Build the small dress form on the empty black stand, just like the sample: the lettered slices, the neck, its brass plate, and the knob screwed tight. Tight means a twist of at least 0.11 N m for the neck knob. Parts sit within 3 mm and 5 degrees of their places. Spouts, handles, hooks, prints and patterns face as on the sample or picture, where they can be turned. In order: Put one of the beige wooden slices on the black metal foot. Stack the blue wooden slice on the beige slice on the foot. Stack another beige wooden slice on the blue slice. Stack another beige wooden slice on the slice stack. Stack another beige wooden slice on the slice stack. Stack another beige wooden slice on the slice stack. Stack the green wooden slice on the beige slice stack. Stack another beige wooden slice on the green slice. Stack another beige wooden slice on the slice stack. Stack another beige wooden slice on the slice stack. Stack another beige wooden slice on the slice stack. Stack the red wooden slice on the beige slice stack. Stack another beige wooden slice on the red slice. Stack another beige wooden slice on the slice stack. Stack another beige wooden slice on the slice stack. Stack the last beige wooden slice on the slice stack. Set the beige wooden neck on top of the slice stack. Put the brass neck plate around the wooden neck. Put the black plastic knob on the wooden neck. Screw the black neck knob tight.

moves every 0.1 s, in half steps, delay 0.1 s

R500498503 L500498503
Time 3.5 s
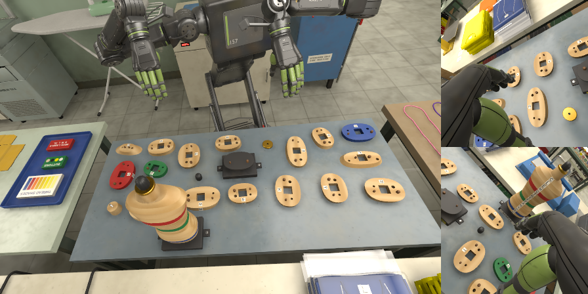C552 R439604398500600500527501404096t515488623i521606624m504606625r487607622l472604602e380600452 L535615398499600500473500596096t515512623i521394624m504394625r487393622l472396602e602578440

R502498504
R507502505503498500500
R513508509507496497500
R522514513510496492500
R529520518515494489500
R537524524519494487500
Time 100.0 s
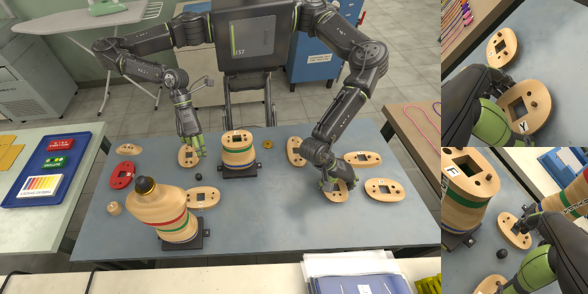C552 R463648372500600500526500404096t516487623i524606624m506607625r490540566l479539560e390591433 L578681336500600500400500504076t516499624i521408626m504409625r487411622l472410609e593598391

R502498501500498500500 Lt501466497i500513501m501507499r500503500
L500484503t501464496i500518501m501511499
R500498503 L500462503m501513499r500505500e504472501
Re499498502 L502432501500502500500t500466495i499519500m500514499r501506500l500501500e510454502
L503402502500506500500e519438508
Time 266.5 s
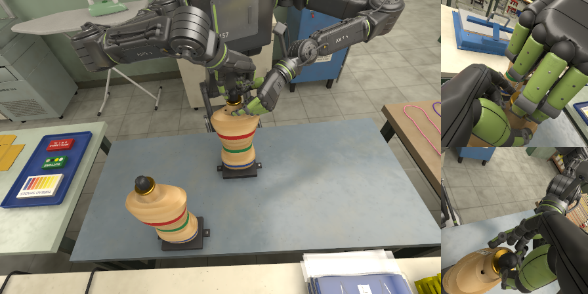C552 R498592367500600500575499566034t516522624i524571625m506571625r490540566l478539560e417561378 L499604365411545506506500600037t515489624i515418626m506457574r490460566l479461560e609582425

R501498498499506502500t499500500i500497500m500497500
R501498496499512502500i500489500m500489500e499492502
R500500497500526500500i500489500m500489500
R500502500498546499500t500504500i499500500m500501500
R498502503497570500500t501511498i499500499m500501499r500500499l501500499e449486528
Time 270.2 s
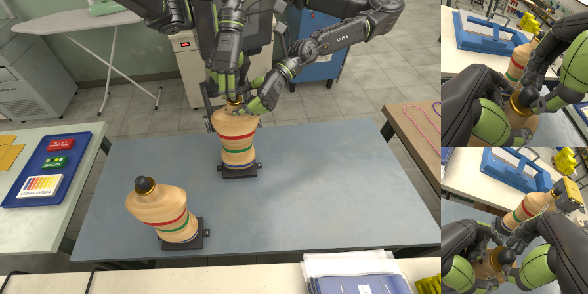C552 R496592366500600500485500401029t514524624i524569626m506567624r490541557l479541551e425528390 L499604366411545506506500600037t515489624i515418626m506457574r490460566l479461560e609582425

R497498500502388501500m501504501r500500505l500499504
R497498500502396501500r500500503l500500503
R500500500501402498500r500500502e427562507
R503500500501406498500r500500502l500500502
R503500502502410501500r500500502
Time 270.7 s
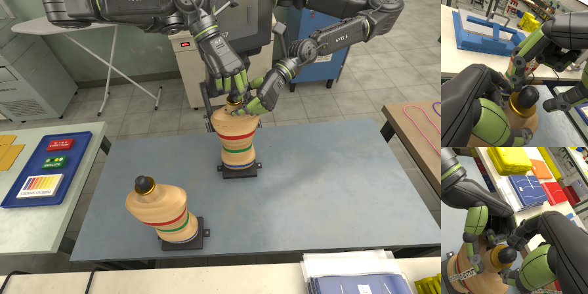C552 R496592366500600500573500432033t514522624i524571626m507571625r490541563l478539556e403543392 L498604365411545506506500600037t515489624i515418626m506457574r490460566l479461560e609582425

R503500502502410501500r500500502l500500502e487566481
R504500501501408498500r500500502e505586465
R503502500501406498500r500500502l501500502e526592455
R503502502502400501500
R505500503502392501500
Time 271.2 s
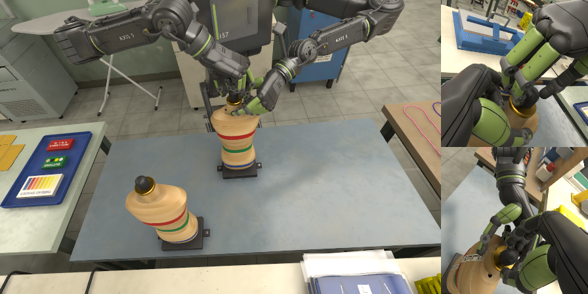C552 R497592366499600501599501513033t514522624i524571626m507571625r490541566l479539559e406562383 L498604365411545506506500600037t515489624i515418626m506457574r490460566l479461560e609582425

R505496503501402498500
R505498503501424498500
R502498504498452499500
hold
R499498502500496500500
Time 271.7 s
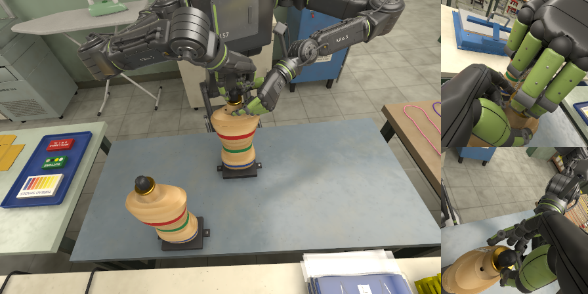C552 R498592366500600500575500566033t514522624i524571626m507571625r490541566l479539559e418566377 L499604365411545506506500600037t515489624i515418626m506457574r490460566l479461560e609582425

hold
Rt501501500i500498500m500499500
R500498503499504502500t501512500i500488500m500488500
R499498502499508502500i500488500
R498498503500520500500t500510500i500493500m500494500
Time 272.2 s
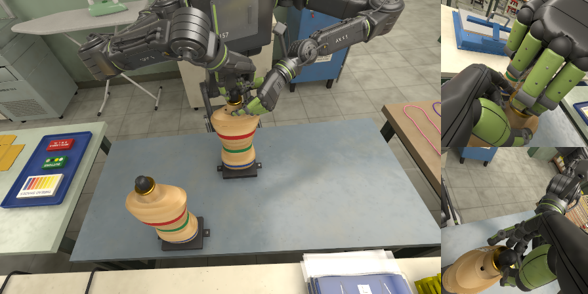C552 R498592365500600500577500564020t515528625i524564626m507563626r490541566l479539559e418566377 L499604365411545506506500600037t515489624i515418626m506457574r490460566l479461560e609582425

R498500503498536499500t500502499i499496499
R496502502497560500500t501508498i499495498m499497498r500500499l500500499
R496502502499584502500t503513496i498492497m499493497r500500497l500500497e442486530
R496500502500596500500t503516495i499491497m499493497
R496498502498596499500m500493497r500500497l501500497
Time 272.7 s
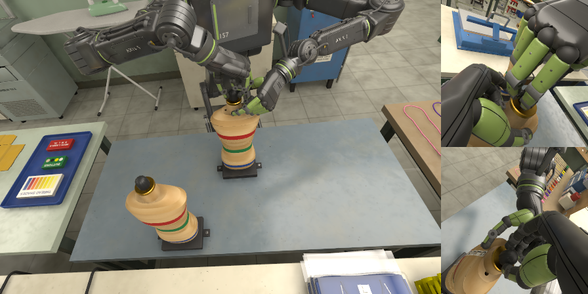C552 R497592366499600501600501508018t514529624i524563626m506562625r490541563l479540557e405563384 L499604366411545506507500600037t515489624i515418626m506457574r490460566l479461560e609582425

R496498502497596500500t503514496r500500497e469466527
R498498503497596500500i498490497l501501498
R498496503498596499500r500500497l500500498
R498496503498596499500
R498496503497596500500r499500497l500500498e545450488
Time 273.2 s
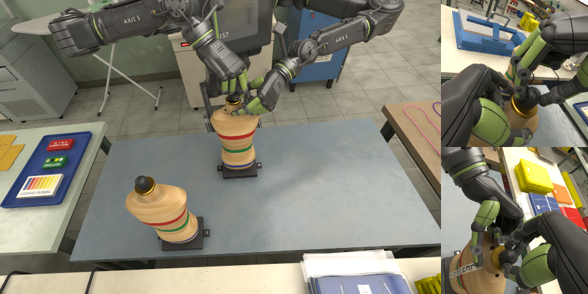C552 R496592366500600500569500427018t515529624i525563626m506562625r491540559l479540554e403554387 L499604366411545506507500600037t515489624i515418626m506457574r490460566l479461560e609582425

R499496504498598499500
R501496506500600500500
R501496506500600500500r500501499l500501499e593450479
R502496504500600500500e596440491
R502496504500600500500e600418514
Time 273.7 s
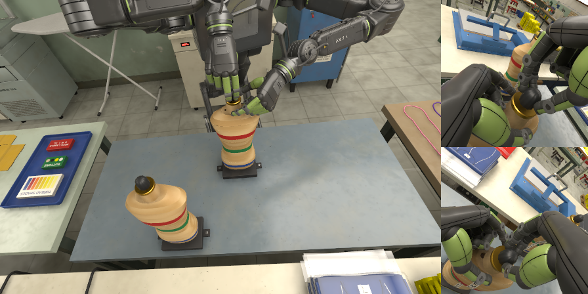C552 R496593366500600501492501400018t515529624i525563626m506562625r490541557l478541552e419543383 L499604365411545506506500600037t515489624i515418626m506457574r490460566l479461560e609582425

R502496504499592502500t503514496r500501499l500501499e595410532
R502496504499572502500e578430535
R502496501498548499500
R500496500498524499500m500494498r500501499
hold
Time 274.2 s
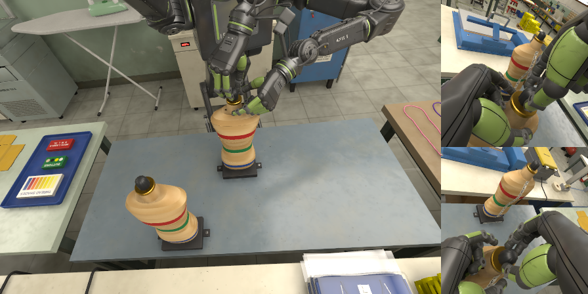C552 R496593366500600500431500428018t515529624i525563626m506562625r490542556l478542551e441526388 L499604366411545506507500600037t515489624i515418626m506457574r490460566l479461560e609582425

hold
hold
R500496503500494500500t502509498i498494499m500496499
R500494503500486500500t500501500i500499500m500499500
R498494503500470500500t500498500i500501500m500502500e475496504
